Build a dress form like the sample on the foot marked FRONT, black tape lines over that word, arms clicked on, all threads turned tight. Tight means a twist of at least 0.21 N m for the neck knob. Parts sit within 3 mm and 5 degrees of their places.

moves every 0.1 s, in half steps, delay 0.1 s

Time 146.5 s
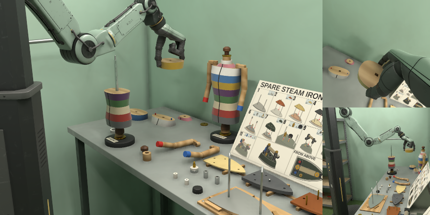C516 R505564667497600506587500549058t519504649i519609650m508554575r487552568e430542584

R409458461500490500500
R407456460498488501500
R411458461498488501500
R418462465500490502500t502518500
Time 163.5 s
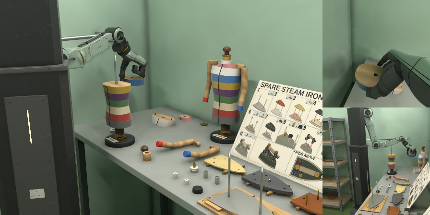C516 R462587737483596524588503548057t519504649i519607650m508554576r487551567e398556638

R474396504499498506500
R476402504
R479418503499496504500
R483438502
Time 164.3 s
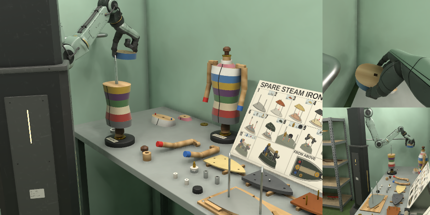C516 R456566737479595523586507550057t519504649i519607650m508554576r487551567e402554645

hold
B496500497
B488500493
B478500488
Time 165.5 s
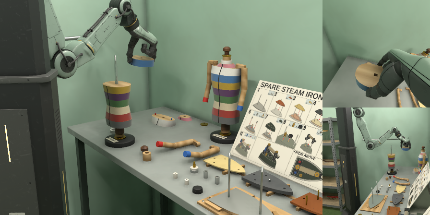C516 R483565675484595526594507533057t519504649i519607650m508554576r487551567e412554599

B440502467
B442502468
B445502470
B449501472
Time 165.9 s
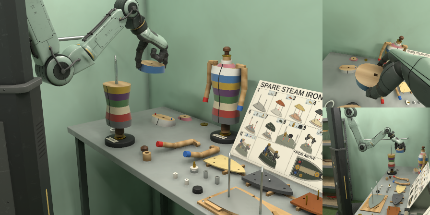C516 R493566640486595528597507524057t519504649i519607650m508554576r487551567e414554570

B454501475
B461501478
R499500504 B469501482
R499500506 B477501487
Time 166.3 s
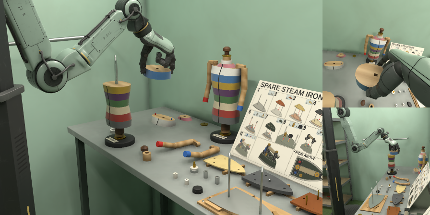C516 R497565617488595529598507517057t519504649i519607650m508554576r487551567e414554551

R499500506 B485500493
B493500498
hold
hold
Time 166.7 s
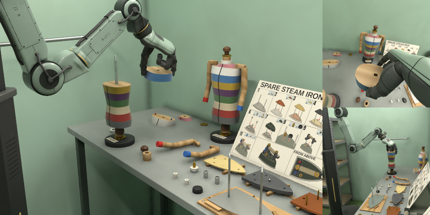C516 R497565614488595529598507517057t519504649i519607650m508554576r487551567e414554547

hold
hold
hold
R482488524
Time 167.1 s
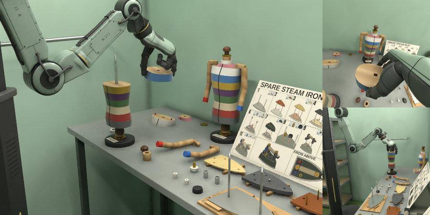C516 R497565615488595529598507516057t519504649i519607650m508554576r487551567e414554547

R462480552499498498500
R450472568499496496500
R447468573501494496500
R451464574500490498500
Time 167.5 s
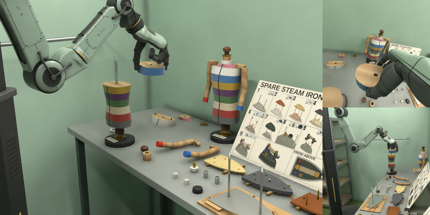C516 R486559630490596528598504520057t519504649i519607650m508554576r487551567e413553553

R454464575499488498500
R456464578500484498500
R456466576500480498500
R458468568501478496500
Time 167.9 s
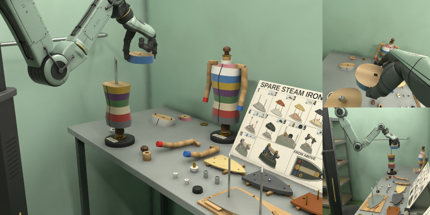C516 R476552647489596526595502532057t519504649i519607650m508554576r487551567e415550563

R463474557501480496500
R471480542500484498500
R478484530500488498500
R490492516502492499500
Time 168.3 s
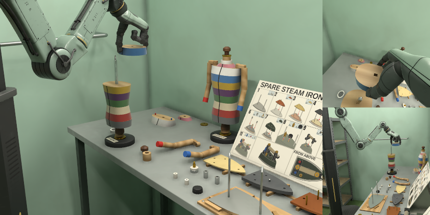C516 R470548656488596524590500543057t519504649i519607650m508554576r487551567e415548569

R497496505
hold
hold
hold
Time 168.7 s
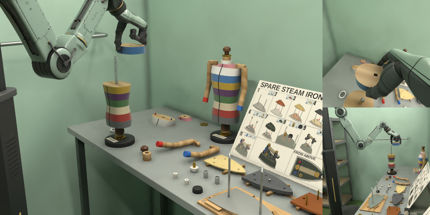C516 R470548656488596525590500544057t519504649i519607650m508554576r487551567e415548569

hold
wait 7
R472498489
R446500478500498500500
R440500477
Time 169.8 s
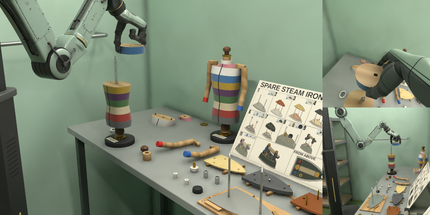C516 R467548655488596525590500544057t519504649i519607650m508554576r487551567e412549566

R445500480
R459504484500498502500
R474506489
R489502495
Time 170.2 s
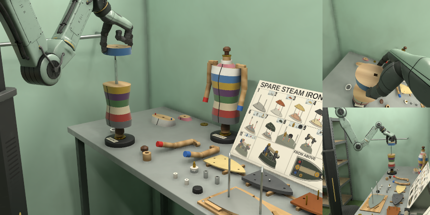C516 R456549651488596525589500545057t519504649i519607650m508554576r487551567e407552562

R496500499
hold
hold
hold
R500502500
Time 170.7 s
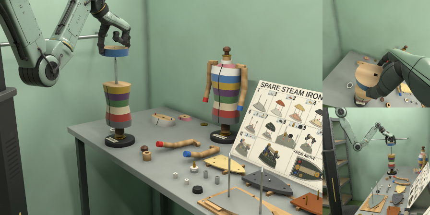C516 R455549651487596525589500545057t519504649i519607650m508554576r487551567e407552562

R500508500
R500510500
R500508500
R500508498
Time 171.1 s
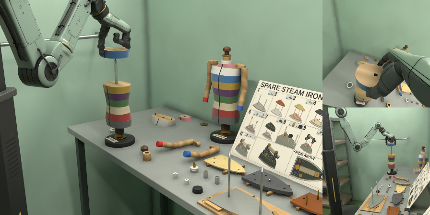C516 R455551651487596525589500545057t519504649i519607650m508554576r487551567e406552561

R500510498
R500510500t499519500i502481500
R500508500
R498508500
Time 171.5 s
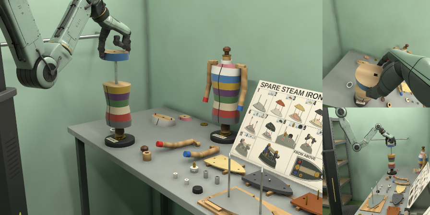C516 R455553651487596525589500545057t518504649i520607650m508554576r487551567e405553560

R498508500
R500508500
R500510498t502519500
hold
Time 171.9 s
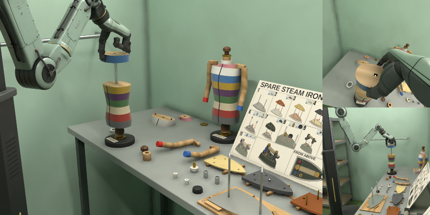C516 R455556650487596525589500545057t518505649i520608650m508554576r487551567e405553558

hold
hold
R498518500
R500538500500498500500
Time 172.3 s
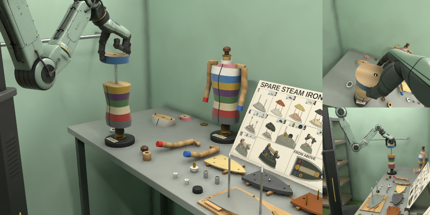C516 R455557650487596525589500545057t519505649i520608650m508554576r487551567e404554557

R500556500500496500500
R500566500500496500500
R498564500500496500500
R499556498500496498500
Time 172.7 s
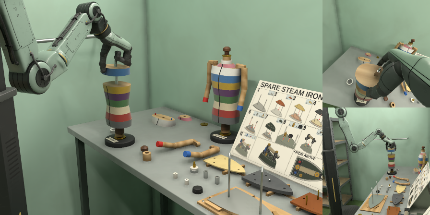C516 R455571651486596524588501548057t519505649i520608650m508554576r487551567e401556551

R500542498
R498530500502498500500
R498514500
Rt502514500i501485500
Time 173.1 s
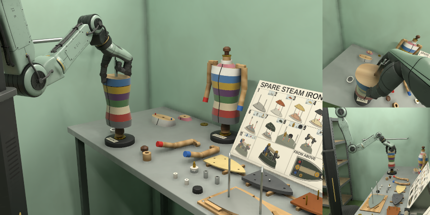C516 R455578651486596524587500549057t519505649i520608650m508554576r487551567e400556548

Rt500504500i500495500
R498500500t500499500i500501500
hold
Rt500499500
Rt500499500i500500501
Rt500497500i500502500
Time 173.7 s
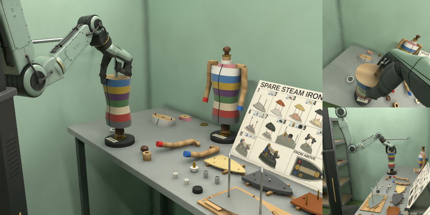C516 R455578650486596524587500549061t519502649i520611651m508554576r487551567e400556548

R500500500t500494500i500505500m500499504r500499503
Ri500505500m500500507r500497507
Rt501496500m500500507r500497508
Ri500501500m500500507r500499507
Rm500499506r500500505
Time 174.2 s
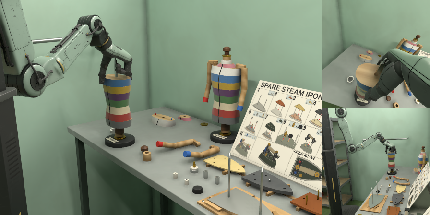C516 R455578650486596524587500549070t520496649i520616650m508553586r487548577e400556548

Rm500499505
Rr500500502
hold
R500494498r500500501
R508472485500498500500
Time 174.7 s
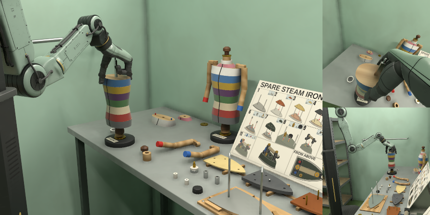C516 R455577650486596524587500549070t520496649i520616650m508552589r487548579e400556548

R512448470500496500500
R508440452500486498500
R498442440502476499500
R488454439502472499500
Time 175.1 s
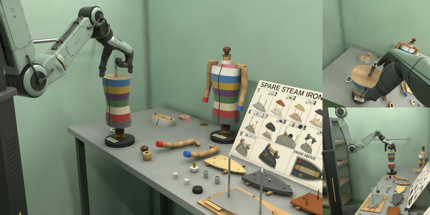C516 R456567643485596524583499556069t520496649i520617650m508552589r487548580e400557545

R479464445505468497500
R475472452504466499500
R472476456502466499500
R471476458504466499500
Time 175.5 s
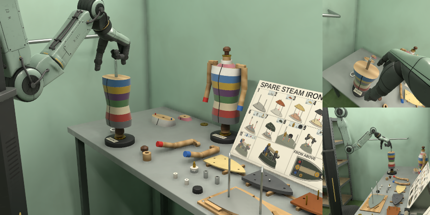C516 R450558630481595523565494576069t520496649i520617650m508552589r487548580e398558540

R471476458504466501500
R473478460504468501500
R474482465504470501500
R477484469502476500500
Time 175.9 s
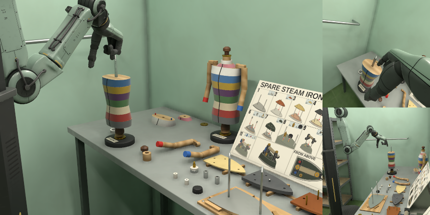C516 R445554622477595522547491588069t520496649i520617650m508552589r487548580e397558537

R483488477501482502500
R491494487501488502500
hold
hold
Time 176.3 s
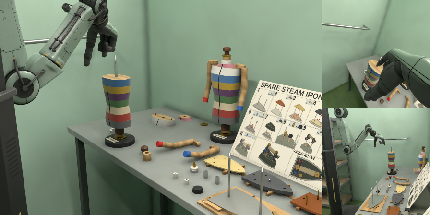C516 R441552618474594521537490592069t520496649i520617650m508552589r487548580e398558536

hold
hold
Rt500498500i500502499m500500502
Rt500489497i501513494m499505513r500500507
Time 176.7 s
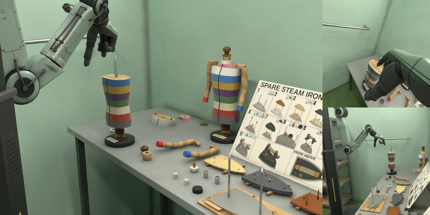C516 R441552618474594521537490592072t520494649i520618650m508552591r487548580e398558537

Rt500475491i504527486m497533539r498511531
Rt501467482i507533480m497571541r496554553
Rt500472481i506522485m498590522r496597537
Rt496485486i504513488m500565500r499594507
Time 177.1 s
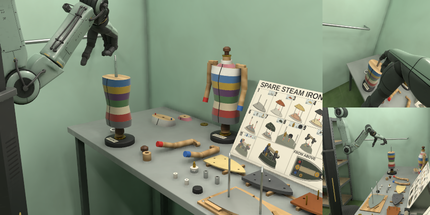C516 R441552618474594521537490592115t521464635i526650631m505620637r483600636e398558537

Rt499493492
Rt500498496i500503497m500513494r501519490
hold
B498500497
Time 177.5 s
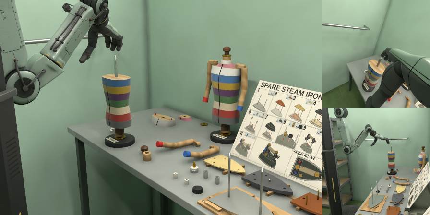C516 R441552618474594521537490592115t519457626i527655626m505654628r483656623e398558537

B491500486
B482500471
B475501459
R502496490 B470501450
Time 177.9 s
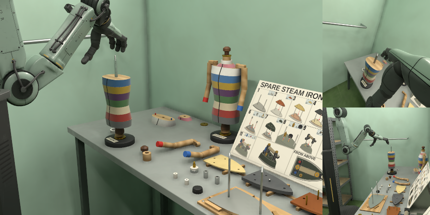C516 R450552603476594523546490588115t519456626i527655626m505655627r483656622e398558529

B467502448
B468501449
B473501457
B480501467
